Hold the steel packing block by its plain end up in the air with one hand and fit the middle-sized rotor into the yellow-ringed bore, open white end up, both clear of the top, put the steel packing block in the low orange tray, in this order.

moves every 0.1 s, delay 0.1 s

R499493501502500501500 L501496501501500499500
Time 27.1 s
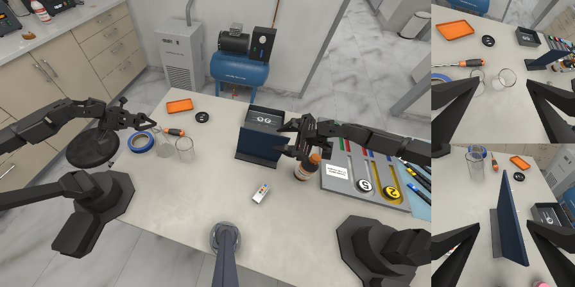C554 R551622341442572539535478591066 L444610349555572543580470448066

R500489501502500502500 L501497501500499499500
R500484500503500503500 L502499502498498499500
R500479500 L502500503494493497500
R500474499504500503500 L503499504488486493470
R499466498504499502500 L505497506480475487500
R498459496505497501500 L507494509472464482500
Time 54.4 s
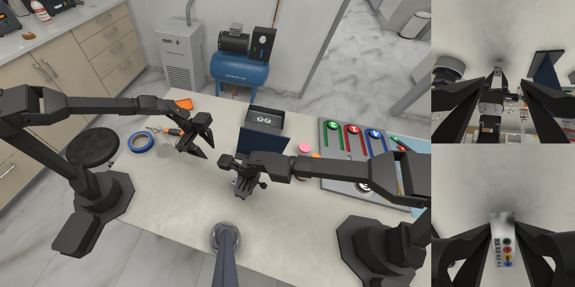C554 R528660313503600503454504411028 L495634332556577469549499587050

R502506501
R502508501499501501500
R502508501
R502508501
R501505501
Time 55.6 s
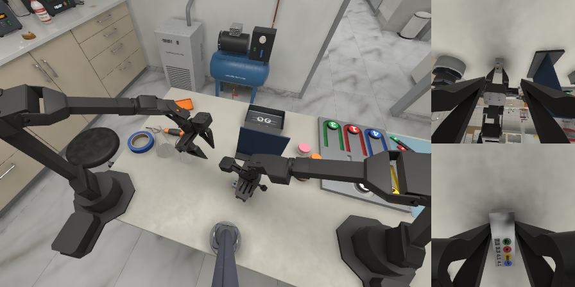C554 R530664312503600501453502412035 L495634332556577469549499587050

R498478498501502504500 L505490501500499498500
R502469495501502505500 L507494501
R509460491502502505500 L511498499500500499500
R521454485 L521505496
R534453479503501505500 L532511492500500500500
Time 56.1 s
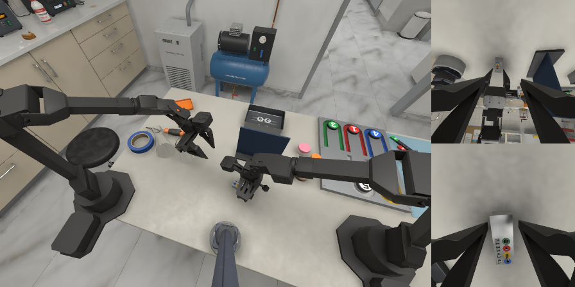C554 R531662311502600501452502413043 L495634332556577469548500588050

R549459473503500504500 L541516488
R561468468503499504500 L546520483500500499500
R567480465503499503500 L548523479501501499500
R567489464 L547524475
R558495468 L543524474
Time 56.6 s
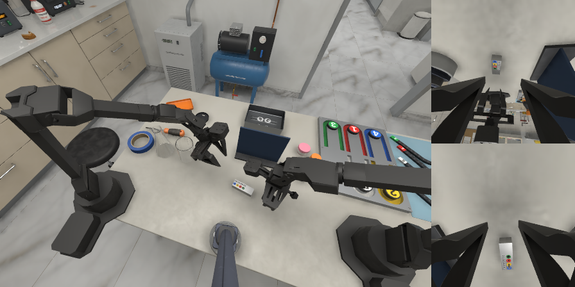C554 R553651299501600502451503413043 L510643327555578469549501587050

R547498474 L537522474501500499500
R531498482 L528516480
R518497490 L520508486
R508496495
R502495498501500502500
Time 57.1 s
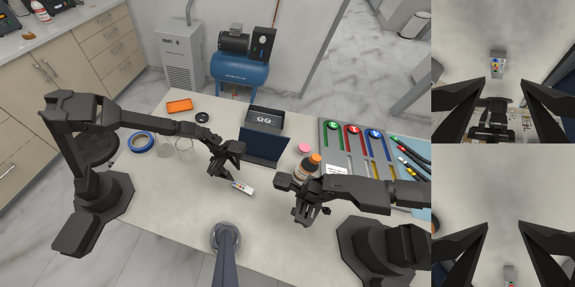C554 R568652291501600503451503413043 L519652319553579469550501587050

hold
R499495500
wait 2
L506495501501500498500
L507498500503501499500
L509505496505502501500
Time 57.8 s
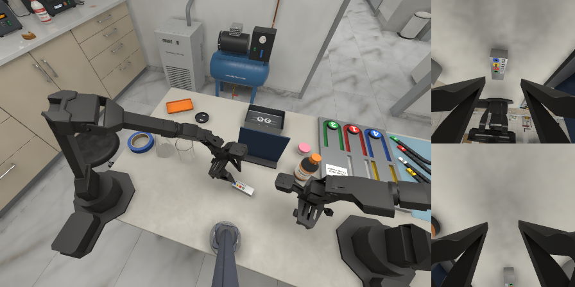C554 R569652291501600503452503413043 L520653318553579469550501587050

L510511492506503503500
L512516490506503504500
L513517489505503503500
L515515491
L515512492501500499500
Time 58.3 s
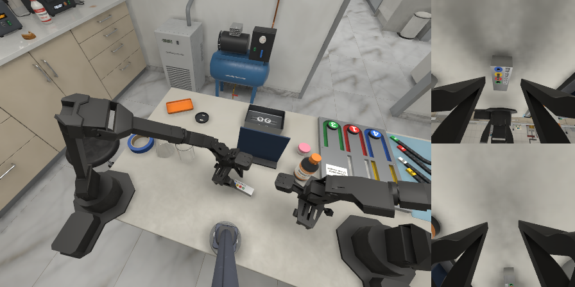C554 R569652291501600503452503413043 L523661315546584472553499585050

L514507494
L512503496
hold
hold
hold
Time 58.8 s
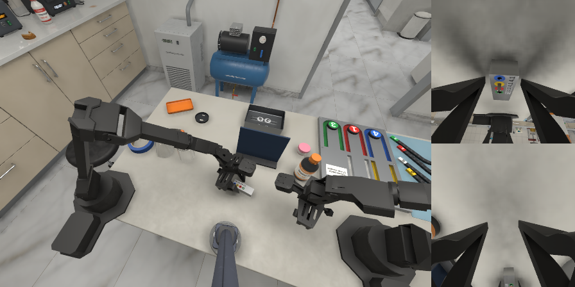C554 R569652291501600503452503413043 L525665313546584472553499585050

L507493501500500498460
L507492501500500498460
L506492500500500498460
L505493500500500498460
hold
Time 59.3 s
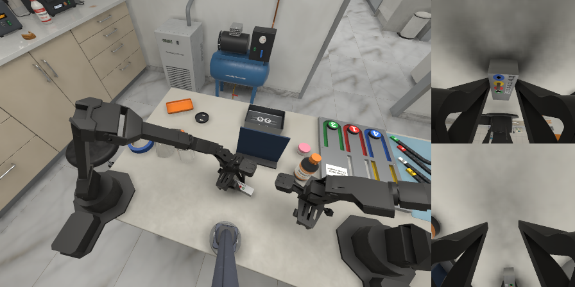C554 R569652291501600503452503413043 L525665313546584472553499585028

L505493501
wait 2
L504487502501500497500
L504479503502501497500
L501468503502501496500
L497454503
L492435506501500495500
L486418510500499494500
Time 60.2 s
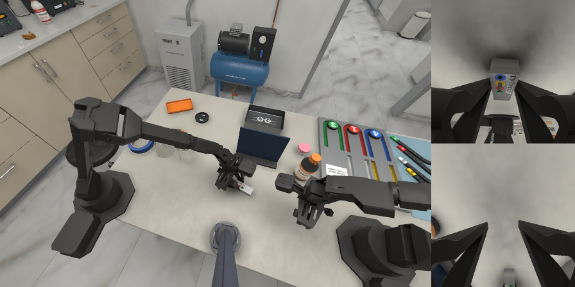C554 R569652291501600503452503413043 L523663313544585472554499584028

L479411519500497493500
L472412529501494493500
L466419541501491494500
L462427551501488495500
L459437560501485495500
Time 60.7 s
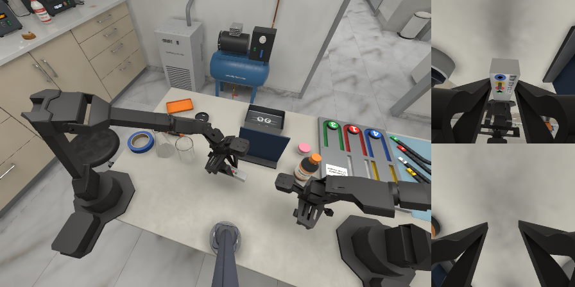C554 R569652291501600503452503413043 L514640322547585474549499587028

L457446566502482495500
L457456571502480495500
L457463575502479496500
L458470578502478497500
L459476580501478497500
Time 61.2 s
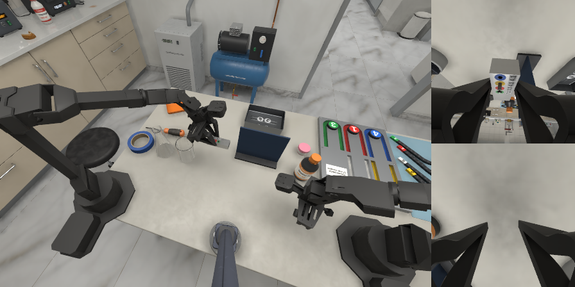C554 R569652291501600503452503413043 L498628348552585486527499596028

L459481581501477496500
L459483581501476495500
L457488580501477495500
L454493578501477496500
L453499576501478497500
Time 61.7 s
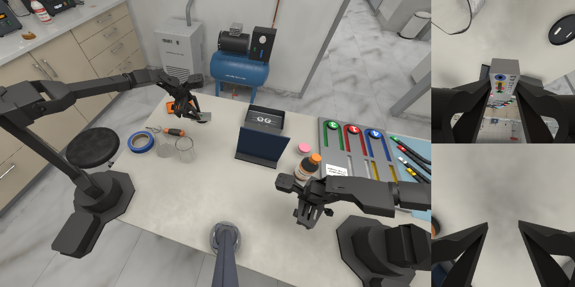C554 R569652291501600503452503413043 L482627374554584500500500600028

L452502575501479497500
L452506574502480498500
L452511573502480498500
L454515572503481498500
L457519572503483498500
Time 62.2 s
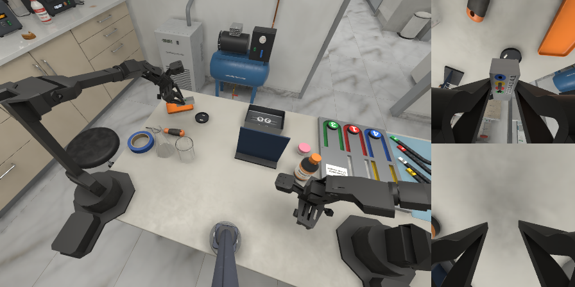C554 R569652291501600503452503413043 L461633403552584514471502596028

L465524569504486498500
L473529564504489498500
L484531553504492498500
L492531540503494498500
L497527525
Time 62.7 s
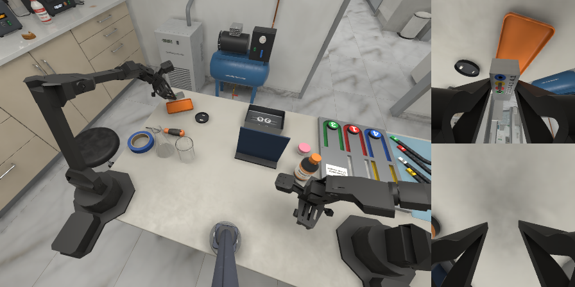C554 R569652291501600503452503413043 L448647425549584523456501590028

L500521513502498499500
L500511508502499499500
L501503505
L501497504
hold
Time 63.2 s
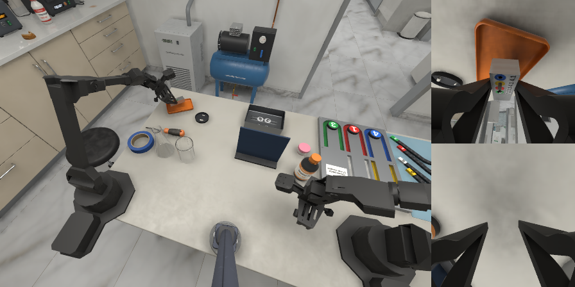C554 R569653291501600503452503413043 L448657429548585523455501589028

hold
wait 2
L502492506503500499500
L504493507504501500500
L507500506
L510507505504501501500
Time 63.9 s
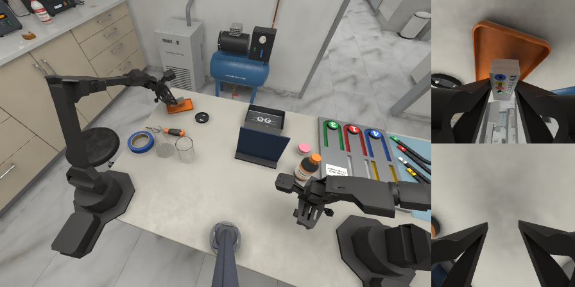C554 R569653291501600503452503413043 L448659429548585523456501590028

L510510505
L508509504
L505505504
L504500503
hold
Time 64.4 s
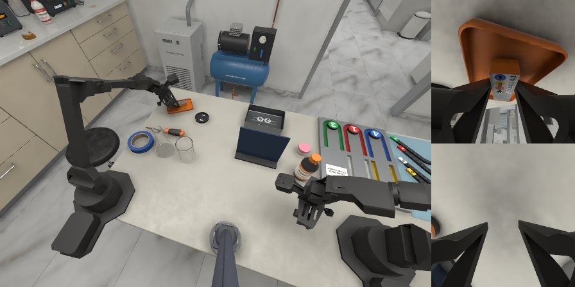C554 R569653291501600503452503413043 L450664430547585524456498590028

hold
hold
L501490502502500499510
L500483503503500499508
L500475504
L499467505505500498500
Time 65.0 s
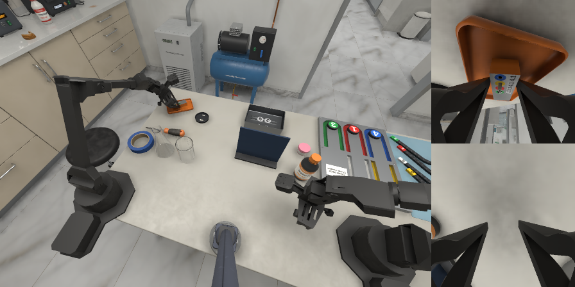C554 R569653291501600503452503413043 L450664430547585525456498590036

L496457505
L494447505506499498509
L490440500
L488436496
L485436490
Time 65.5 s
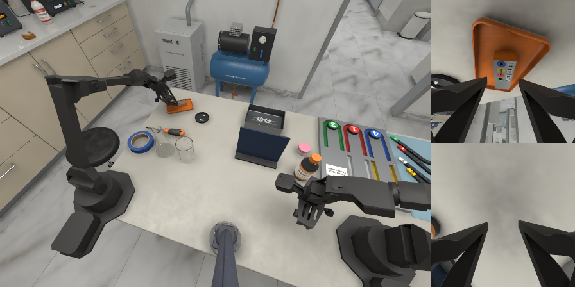C554 R569653291501600503452503413043 L447654429547585525456499590045

L483441484
L486452485
L490462489
L495471494
hold
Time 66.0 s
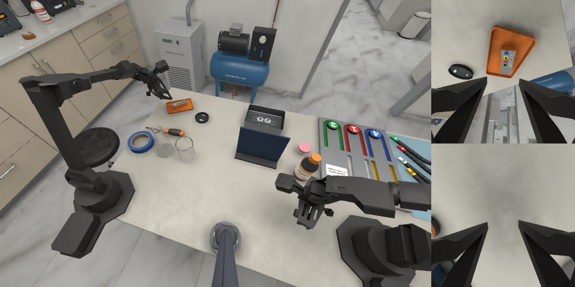C554 R569653291501600503452503413043 L443643424547584525456498590045

hold
hold
hold
hold
hold
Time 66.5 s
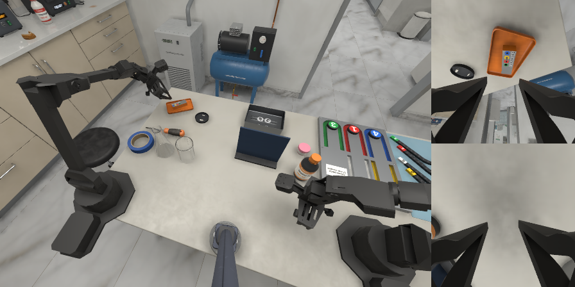C554 R569653291501600503452503413043 L443643423547584525456498590045

hold
hold
hold
hold
hold
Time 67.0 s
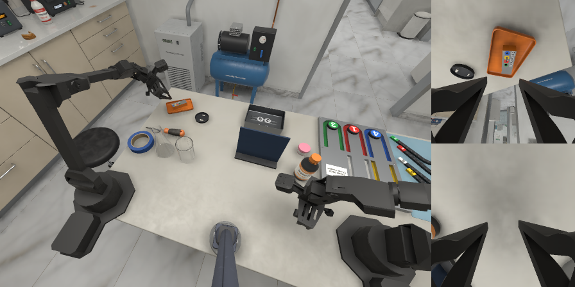C554 R569653291501600503452503413043 L443643423547584525456498590045

done
